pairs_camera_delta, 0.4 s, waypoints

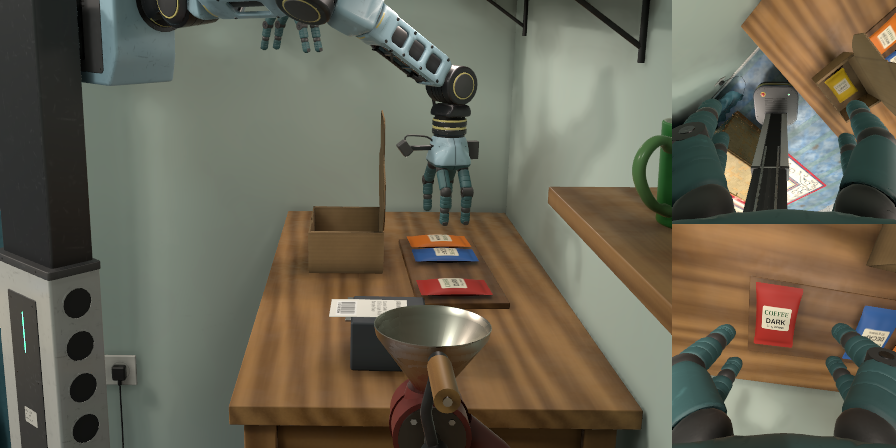R 194 -24 1576, -1 97 25, -17 -25 95, 89, tips 19 -53 131, 19 52 131, -19 52 131, -19 -52 131. L -99 -392 1959, 0 97 25, 73 17 -67, 112, tips 19 66 131, 19 -66 131, -19 -66 131, -19 66 131. Base. Camera 524, 0 -97 -25

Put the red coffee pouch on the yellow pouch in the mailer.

R: position x=+16 y=+71 z=+9 rotation rx=-0.5 ry=+10.9 rz=+2.4 grip=+1 index index_x=+0 index_y=+0 index_z=+0 middle middle_x=+0 middle_y=+0 middle_z=+0 ring ring_x=+0 ring_y=+0 ring_z=+0 | L: position x=+0 y=+0 z=+0 | base forward=+0 left=+0 turn_left=+0.0
